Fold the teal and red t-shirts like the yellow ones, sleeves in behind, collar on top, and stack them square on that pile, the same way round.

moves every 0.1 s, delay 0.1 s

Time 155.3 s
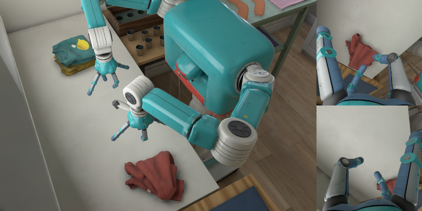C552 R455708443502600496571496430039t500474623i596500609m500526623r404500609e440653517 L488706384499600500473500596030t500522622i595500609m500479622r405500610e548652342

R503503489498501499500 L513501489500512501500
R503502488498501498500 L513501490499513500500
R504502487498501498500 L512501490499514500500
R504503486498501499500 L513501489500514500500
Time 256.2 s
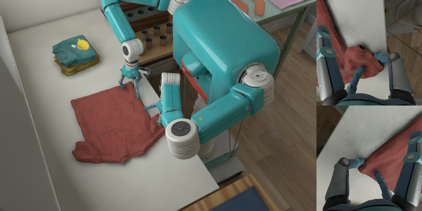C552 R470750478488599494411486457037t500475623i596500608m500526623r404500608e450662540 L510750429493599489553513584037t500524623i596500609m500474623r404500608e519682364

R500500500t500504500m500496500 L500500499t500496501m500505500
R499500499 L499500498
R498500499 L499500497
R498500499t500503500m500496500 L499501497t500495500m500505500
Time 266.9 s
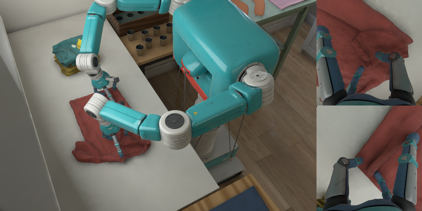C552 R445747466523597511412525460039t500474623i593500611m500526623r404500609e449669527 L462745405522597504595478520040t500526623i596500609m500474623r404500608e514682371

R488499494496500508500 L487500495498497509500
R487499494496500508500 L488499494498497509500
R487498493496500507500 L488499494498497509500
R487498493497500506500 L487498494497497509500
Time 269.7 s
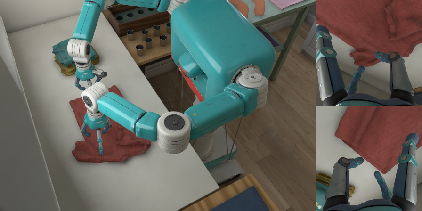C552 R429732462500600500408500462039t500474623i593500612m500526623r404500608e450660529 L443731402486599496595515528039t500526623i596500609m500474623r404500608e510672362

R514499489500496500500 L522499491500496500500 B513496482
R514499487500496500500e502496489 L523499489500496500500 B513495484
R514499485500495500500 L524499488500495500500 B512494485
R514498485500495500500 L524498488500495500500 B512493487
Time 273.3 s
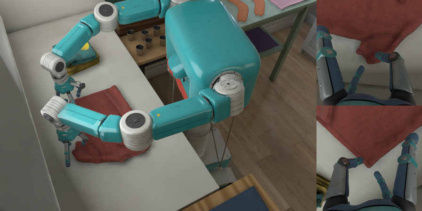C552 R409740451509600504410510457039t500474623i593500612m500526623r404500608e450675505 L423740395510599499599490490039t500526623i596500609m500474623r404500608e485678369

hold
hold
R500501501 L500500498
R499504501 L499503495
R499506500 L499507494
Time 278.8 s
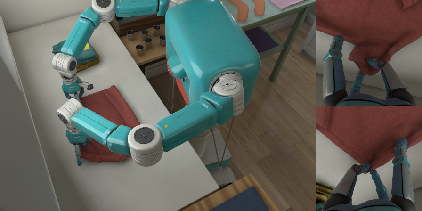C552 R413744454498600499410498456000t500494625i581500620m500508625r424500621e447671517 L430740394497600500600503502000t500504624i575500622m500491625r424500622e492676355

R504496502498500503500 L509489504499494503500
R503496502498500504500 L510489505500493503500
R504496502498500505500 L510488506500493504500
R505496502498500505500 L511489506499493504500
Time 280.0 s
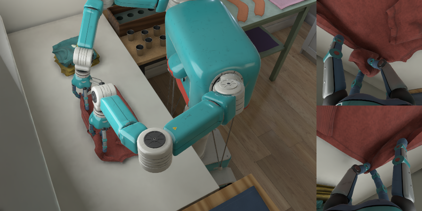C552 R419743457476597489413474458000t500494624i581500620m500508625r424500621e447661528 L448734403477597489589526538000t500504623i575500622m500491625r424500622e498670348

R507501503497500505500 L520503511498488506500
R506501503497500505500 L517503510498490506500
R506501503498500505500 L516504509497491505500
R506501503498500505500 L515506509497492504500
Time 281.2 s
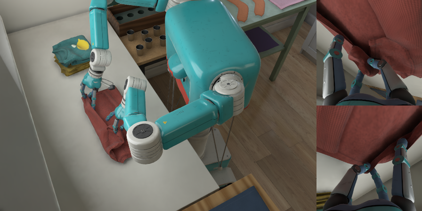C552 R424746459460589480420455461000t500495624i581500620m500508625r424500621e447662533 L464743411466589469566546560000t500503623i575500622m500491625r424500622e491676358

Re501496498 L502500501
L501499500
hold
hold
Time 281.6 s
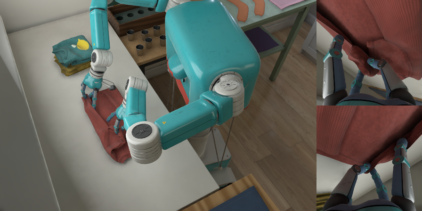C552 R424747459459589480420455461000t500495624i581500620m500508625r424500621e447661532 L464743411466589469565546560000t500503623i575500622m500491625r424500622e491676358

hold
hold
R503499501
R505499503
R507499504 L501499501
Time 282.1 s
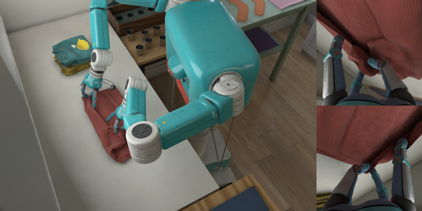C552 R425747459460589480420455461000t500495624i581500620m500508625r424500621e447661532 L464743411466589469565546560000t500503623i575500622m500491625r424500622e491676358

R507499504
R506499503 L502499500
R506499502 L502499500
hold
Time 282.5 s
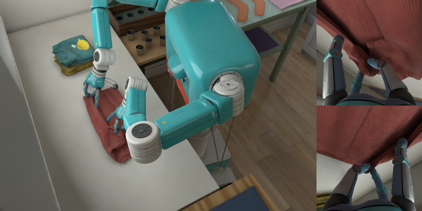C552 R427747460459589480420455461000t500495624i581500620m500508625r424500621e447661533 L464743411466589469565546560000t500503623i575500622m500491625r424500622e491676358

R502498501
hold
hold
hold
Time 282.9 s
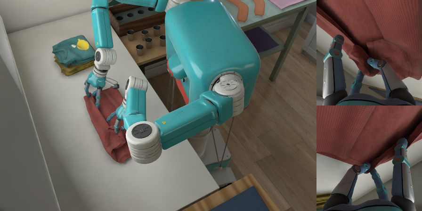C552 R428747461459589480420455461000t500495624i581500620m500508625r424500621e447661534 L464743411466589469565546560000t500503623i575500622m500491625r424500622e491676358

hold
R501499500501500499500i502500499 L501499501501500499500
R502499500501500497500t500521484m500470475r497500499 L502499501t500481485i503500499m500531474r497500499
R503499501502500496500t500503494i509500494m500491490r491500495 L503499501502501498500t500500495i511500494m500511489r489500494
R502499502502500496500t500486499i513500491m500512498r486500492 L504499501503501497500t500513499i512500493m500489497r488500493
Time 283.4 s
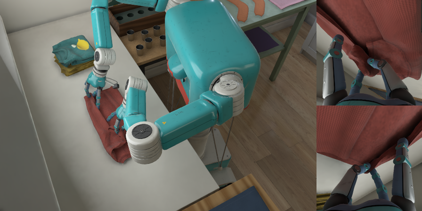C552 R429747461463591482418459460000t500494624i583500619m500508624r422500620e447660533 L465743411468590471567544560000t500504622i579500621m500491625r421500621e491676357

R503499501503500495500t500481499i510500492m500518499r487500492 L504499501503501497500t500519500i518500488m500483498r482500488
R504499502503500495500t500478500m500522501r489500493 L504499502503501497500t500524502i512500491m500479501r489500492
R504499502503500494500t500488500i504500497m500514501r493500495 L505499503504502496500t500514501i509500493m500487501r491500493
R504498503504500492500t500496501m500505501r494500495 L507498503505502495500t500506501m500495501
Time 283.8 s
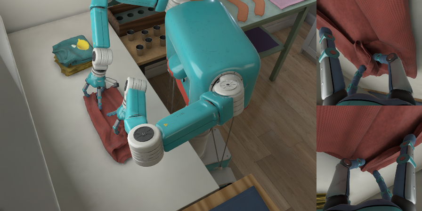C552 R430747462471595486415467459039t500473622i590500614m500526622r408500612e447660533 L466744412472593476570537561039t500526623i594500611m500474623r407500611e492676355

R505498503505500491500 L508498503506502494500i503500497
R505498503505500490500i503500497 L508499504506502493500t500499500
R506499503506500489500t500501500i503500497 L509499505507503492500
R507499503506500489500i503500497 L510499505507503491500i502500498
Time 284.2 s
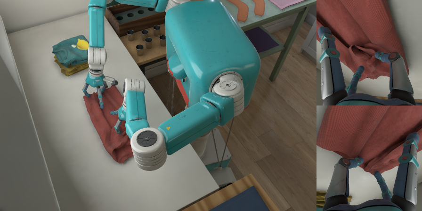C552 R432747463486599493411484457039t500474624i592500612m500526623r404500609e447661532 L470744414482597486576523561040t500526623i594500611m500474623r404500609e495677352

R508498503505500489500i502500498 L511499504507502491500i502500498
R508498504505500489500 L511499505507502491500
R508498504506500490500 L510498505508503491500
R508498504506500490500i505500496 L510498504508503491500i502500498
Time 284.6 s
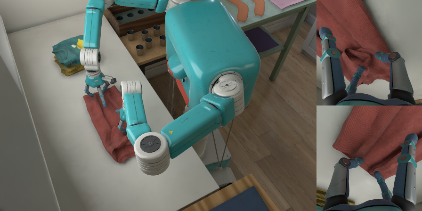C552 R436747465502600501410503456038t500474623i591500613m500526623r404500608e446664530 L475744416496600497580505560039t500526623i593500611m500474623r404500609e497679349

R508497504505500490500 L510498504507503491500
R508496504504500491500 L509498504506502491500i502500498
R507496503504500493500 L507496503505502493500i502500498
R506495503503499495500e501497497 L506495502504501495500
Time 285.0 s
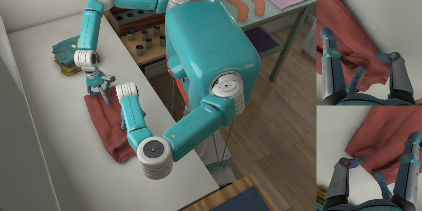C552 R439746466516598508412518457038t500474623i595500609m500526623r404500608e446666528 L479743418509599506582489557039t500526623i592500612m500474623r404500609e499680347

R506490503500498499500 L505491501i504500496
R505484502498498502500 L504487500500500500500
R505481501498498503500 L504483500499500501500
R504478500499498503500 L504480500499499502500
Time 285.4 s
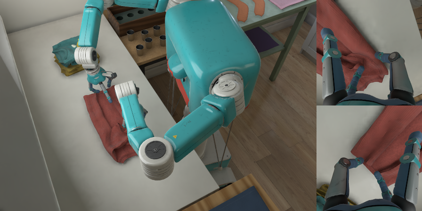C552 R442740467515599507413517454038t500474623i596500609m500526623r404500608e447661530 L480738418511599507582487556039t500526623i592500612m500474623r404500609e499678346

R503477501499498502500 L504479499
R503477501498498502500 L503479498499499501500
R503479500498498502500 L502481499
R503482500499499502500 L502483499499500501500
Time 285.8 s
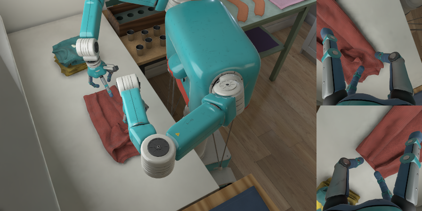C552 R442731467511599505414513451038t500474623i596500609m500526623r404500608e448655533 L481730417509599506581489558039t500526623i592500612m500474623r404500609e500672345

R502489500 L501489499
R501495500 L501496500
hold
hold
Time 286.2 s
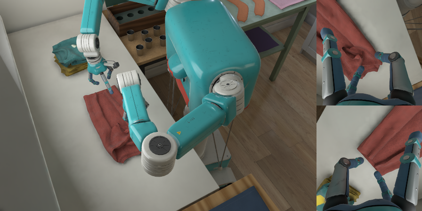C552 R443729467511599505414512451038t500474623i596500609m500526623r404500608e449654533 L481727417508600506581490558039t500526623i592500612m500474623r404500609e500671345

B500500501
B499500509
B496500525
B494500542
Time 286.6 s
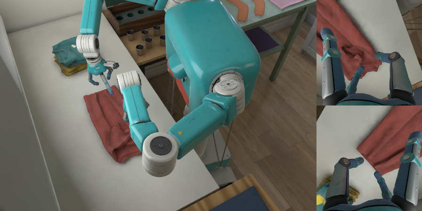C552 R443729464511599506415512448038t500474623i596500609m500526623r404500608e447654531 L483728415508599506579490560039t500526623i592500612m500474623r404500609e505671344

B492502554
R500499499500499500500 L501499499 B491503562
B491505567
B492507565
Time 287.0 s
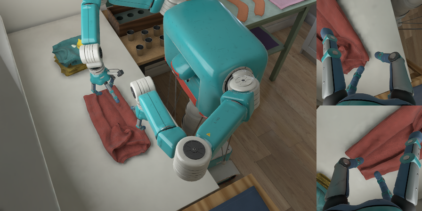C552 R449729449509599507425512434038t500474623i596500609m500526623r404500608e441654515 L497727407507600507568490572039t500526623i592500612m500474623r404500609e529671341

B493509557
B494511544
B497513527
hold
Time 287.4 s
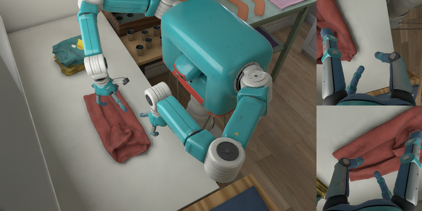C552 R453729438508599509434512426038t500474623i596500609m500526623r404500608e438654503 L506727403506600508559490580039t500526623i592500612m500474623r404500609e546671341

R500498502 L499499501
hold
R501498501
hold
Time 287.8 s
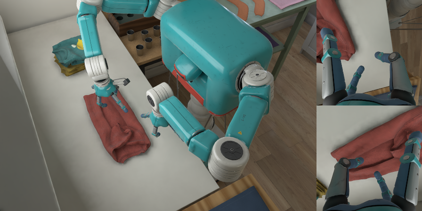C552 R453729438508599508434512426038t500474623i596500609m500526623r404500608e438654503 L506727403506600508559490580039t500526623i592500612m500474623r404500609e546671341

R501499500500501500500
hold
hold
hold
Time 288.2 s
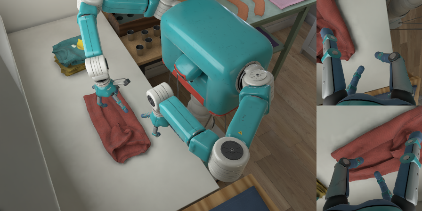C552 R454729438509599508434512426038t500474623i596500609m500526623r404500608e438654503 L506727403506600508559490580039t500526623i592500612m500474623r404500609e547671341

R503498501499498501500 L498499492499499500500t500503500m500497500 B500500500
R506497501498496501500 L495498483498497501500
R510496500498495502500 L494498478498496502500
R510497500498495502500 L492499477498496501500
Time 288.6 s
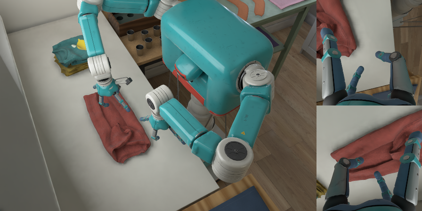C552 R456728438506600507437509423038t500474623i596500609m500526623r404500608e438653503 L504727397504600506556493583044t500529623i592500612m500471623r404500609e550670340

R510498499497494502500 L489499476498495501500
R512497499497494502500 L487498476497495502500
R514497498497493502500 L485498477497495502500
R515498497497492502500 L482499478497494502500
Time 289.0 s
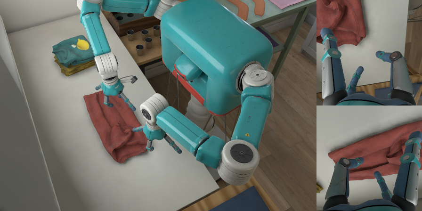C552 R461728437503600503445504417038t500474623i596500609m500526623r404500608e439652502 L498727386502600503550497587045t500529623i592500612m500471623r404500609e552670338

R516498496497492502500 L477499481497493502500
R519498494498491502500 L473498484498492501500
R522500492499490501500 L468499486499490501500
R524502490499489500500 L464501487500489501500
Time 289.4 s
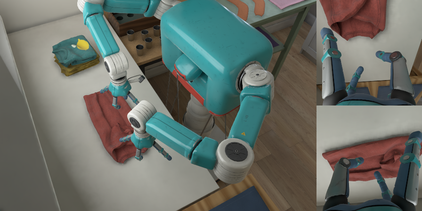C552 R469728434500600500457500410038t500474623i596500609m500526623r404500608e441651498 L485728378500600500538500592045t500529623i592500612m500471623r404500609e547671341

R525503487500489500500e510501478 L463502489500489500500
R525503484500489500500 L465503492500489500500
R523503481500489500500 L472503496499489501500
R520503478500489500500 L478503501499490501500
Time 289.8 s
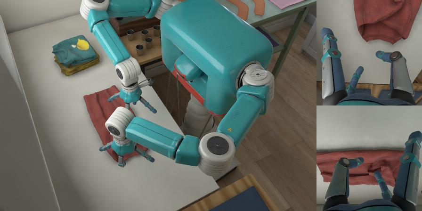C552 R479730427500600500473500404038t500474623i596500609m500526623r404500608e445653488 L470730375500600500522500598045t500529623i592500612m500471623r404500609e537673347

R519503474500490500500 L482503506500491500500
R519503471499490500500 L485504510500492500500
R518504471499490500500 L487504512500493501500
R517504472500491500500e521507475 L489503512500494501500
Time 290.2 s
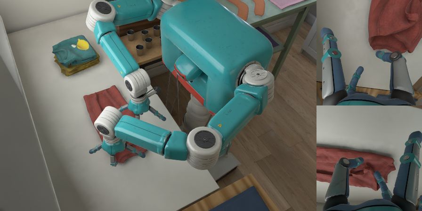C552 R487732414500600500488500401038t500474623i596500609m500526623r404500608e452658476 L462732379500600500510500600045t500529623i592500612m500471623r404500609e530675353

R514504476500493500500e518507480 L492503511500495500500
R511504480499494500500 L495503510500495500500
R507504483499495500500 L496503509500496501500
R505505485500496500500 L498503508500497500500
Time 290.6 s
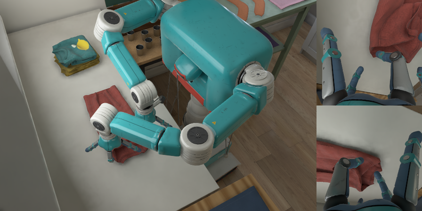C552 R491734405500600500498500400038t500474623i596500609m500526623r404500608e459661468 L459734383500600500502500600045t500529623i592500612m500471623r404500609e527676356

R503505488500497500500 L500503507500497500500
R501504490500497500500 L500502507500497500500
R500503491 L501502506500497500500
R501503493500498500500 L501502505
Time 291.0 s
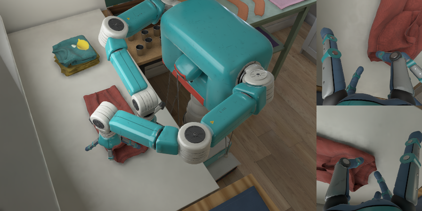C552 R492737400501600500502500400038t500474623i596500609m500526623r404500608e462665464 L459736386500600500497500600045t500529623i592500612m500471623r404500609e526677357

R500501496 L501501503500499500500
L501499501
hold
R501499501
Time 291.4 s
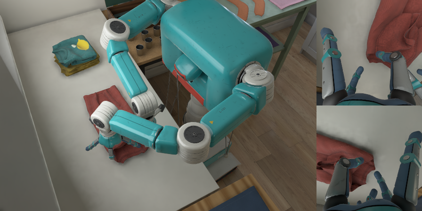C552 R491737399501600500504500400038t500474623i596500609m500526623r404500608e463666464 L459736387500600500497500600045t500529623i592500612m500471623r404500609e526677357

hold
R500502500500499501500 L501502501
R500505499500498501500 L501505501501500501500
R500507498500498500500 L502508501502500501500
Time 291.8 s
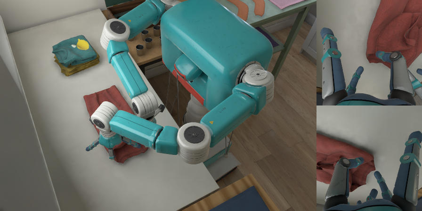C552 R491739398500600500505500400038t500474623i596500609m500526623r404500608e463666463 L460738387500600501497499600045t500529623i592500612m500471623r404500609e526678357

R499508498499497500500 L502509500503500500500
R499509498499496500500 L501511500503500500500
R499510499500497500500 L501512501503500500500
R500511500500498500500 L501513501502500500500
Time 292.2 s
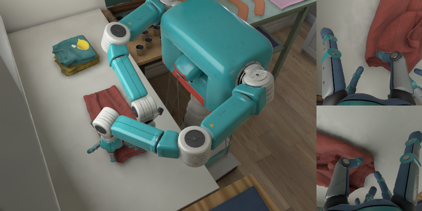C552 R491743397500600500510500400038t500474623i596500609m500526623r404500608e464670463 L460743387500600506497494600045t500529623i592500612m500471623r404500609e527682356

R501511500 L501512500501500500500
R500509500 L500511500
R500509500 L500510500
R501508501e502504498 L501508501
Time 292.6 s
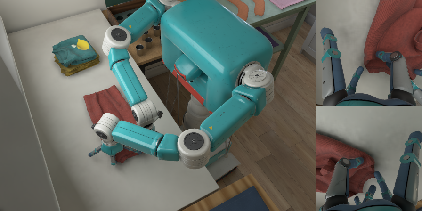C552 R490748397500600500511500401038t500474623i596500609m500526623r404500608e464673462 L460749387500600507496493600045t500529623i592500612m500471623r404500609e527685357

R501506501e503501497 L501506501
L501503501
hold
Rt500499500 L500499500
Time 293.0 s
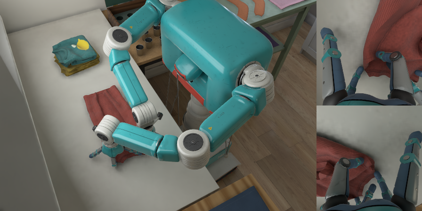C552 R490750397500600500510500401038t500475623i596500609m500526623r404500608e465673462 L460751387500600507497493600045t500529623i592500612m500471623r404500609e527686357

R501501501500500500500
Rt500504500m500495500 Lt500496500m500504500
R500501501 L500500501m500505500
R500501502m500494500 L500501502t500496500m500505500
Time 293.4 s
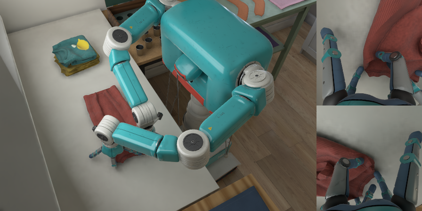C552 R490750397500600500510500401033t500477623i596500609m500523623r404500608e465673462 L460751387500600507497493600040t500526623i592500612m500473623r404500609e527686357

R501502502t500504501m500494500 L501501502t500495500m500505500
R501502502t500504501m500494500 L501500502m500505500
R500501503t500504500m500494499 L501500502t500495500m500505500
Rt500498500m500494499 L501500502t500495500m500505500
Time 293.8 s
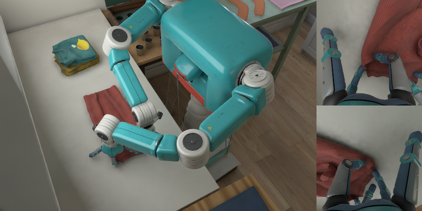C552 R490750399500600500510500401023t500482623i596500609m500517624r404500608e464673462 L460751388500600507497493600031t500522623i592500612m500478623r404500609e526686357

R500502502m500494500 L501500502t500495500m500505500
Rm500495500 L500500502t500495500m500505500
R500501503m500495500 L500500501500500500500t500495500m500505500
R500501504m500494499 L501500501t500495500m500505500
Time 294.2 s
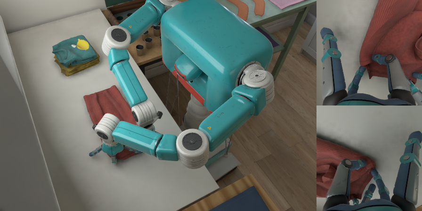C552 R490750399500600500511500401018t500481622i596500609m500512624r404500608e463673463 L460751389500600507497493600021t500517623i592500612m500483623r404500609e526686358

R500501504m500494499 L501501501t500495500m500505500
Rm500494500 L501501501t500495500m500505500
Rm500494500 L501501501t500495500m500506500
Rm500494500 L501501501t500495500m500506500
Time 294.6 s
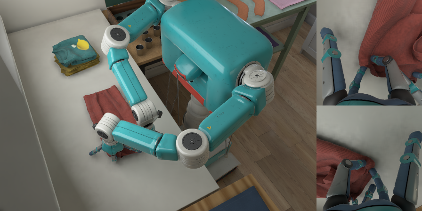C552 R490750400500600500511500401013t500481622i596500609m500508624r404500608e463672463 L460751390500600507497493600012t500512623i592500612m500488624r404500609e526686358

Rm500492501 Lt500500499m500507499
Rm500492500 Lm500507499
R500501502t500506498i499500500m500485490r501500501 Lt500501499m500508499
Rt500517492i497500502m500475477r503500502 L500501500m500508501
